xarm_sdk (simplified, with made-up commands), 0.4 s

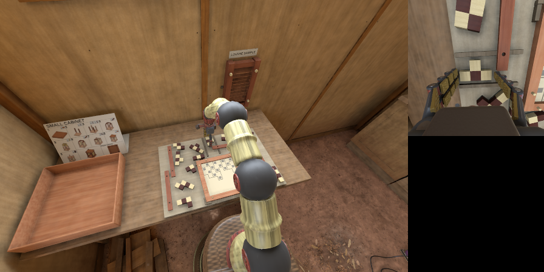R 752 16 41, 0 0 -100, -100 -7 0, 94. Base. Camera 57 178 965, 62 -11 -78, -18 -98 0
arm.set_servo_cartesian([751.7, 16.0, 41.3, 179.9, 0.0, -86.0])
arm.set_gripper_position(608)
base.move(0.0, 0.0, 0.0)

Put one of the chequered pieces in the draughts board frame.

arm.set_servo_cartesian([752.0, 15.9, 41.7, 179.8, 0.0, -85.9])
arm.set_gripper_position(476)
